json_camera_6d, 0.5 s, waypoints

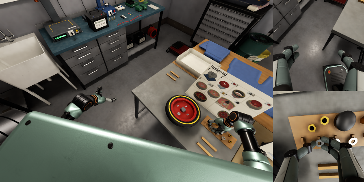R 556 270 740, 0 52 86, 63 67 -40, 12, tips 0 -15 144, 12 15 145, -12 14 145. L -211 39 730, 25 -8 97, 92 34 -21, 107, tips 0 63 145, 12 -61 147, -12 -62 147. Base. Camera 797, 0 -51 -86
{"right": {"position": [0.556, 0.270, 0.740], "rotation": [0.777, -0.539, 0.326, 0.629, 0.665, -0.402], "gripper": 0.012, "thumb": [0.000, -0.015, 0.144], "index": [0.012, 0.015, 0.145], "middle": [-0.012, 0.014, 0.145]}, "left": {"position": [-0.211, 0.039, 0.730], "rotation": [0.312, -0.937, -0.154, 0.918, 0.340, -0.206], "gripper": 0.107, "thumb": [0.000, 0.063, 0.145], "index": [0.012, -0.061, 0.147], "middle": [-0.012, -0.062, 0.147]}, "base": [0.000, 0.000, 0.000]}

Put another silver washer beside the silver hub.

{"right": {"position": [0.542, 0.235, 0.706], "rotation": [0.777, -0.538, 0.327, 0.630, 0.665, -0.402], "gripper": 0.000, "thumb": [0.000, -0.006, 0.140], "index": [0.012, 0.008, 0.143], "middle": [-0.012, 0.008, 0.143]}, "left": {"position": [-0.211, 0.039, 0.730], "rotation": [0.312, -0.937, -0.154, 0.918, 0.340, -0.207], "gripper": 0.107, "thumb": [0.000, 0.063, 0.145], "index": [0.012, -0.061, 0.147], "middle": [-0.012, -0.062, 0.146]}, "base": [0.000, 0.000, 0.000]}
